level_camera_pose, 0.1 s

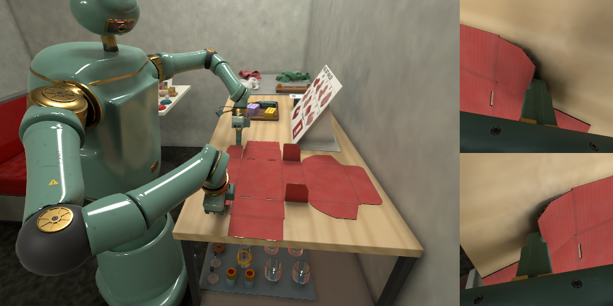R -42 478 523, 5 93 36, 14 -36 92, 0. L 19 480 904, -6 93 -36, 16 37 92, 0. Base. Camera 1300, -2 50 87, 100 4 0
R490620381505593536514464592000 L505620476494593464516537592000 B500500500

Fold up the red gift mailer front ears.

R490614386506593537514463592000 L504614471493593463516537591000
